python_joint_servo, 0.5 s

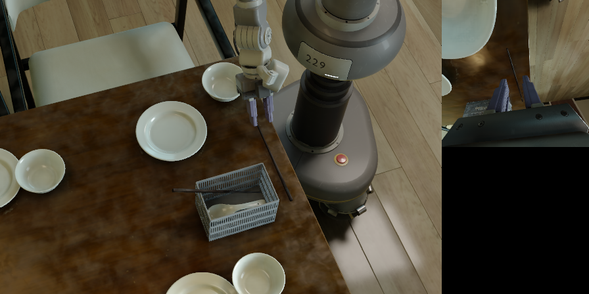R joints 60 46 38 135 -34 -1 -43, 407 -72 49, 34 33 -88, -70 72 0, 30. Torso joints 107. Camera 1386 217 1563, -48 -19 -85, -43 90 4
arm.servo_j([1.042, 0.810, 0.665, 2.349, -0.590, -0.021, -0.757])
arm.gripper.move(0.030)
torso.move(0.107)

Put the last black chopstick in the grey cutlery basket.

arm.servo_j([0.955, 0.883, 0.568, 2.312, -0.600, -0.089, -0.775])
